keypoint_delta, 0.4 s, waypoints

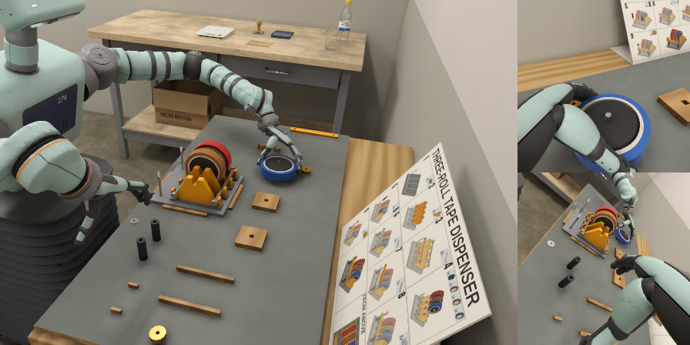R -222 446 521, -1 100 0, 54 1 84, 81, tips 13 -27 94, 18 105 94, 3 106 95. L 81 580 941, -19 77 -61, -97 -4 25, 81, tips 12 11 102, 18 -98 98, 3 -97 101. Base. Camera 621, 3 54 84, 100 -5 0

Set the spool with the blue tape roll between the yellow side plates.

R500500500t500500500 L500471500504500499495500501t500487503i499505502m500508502 B500500500
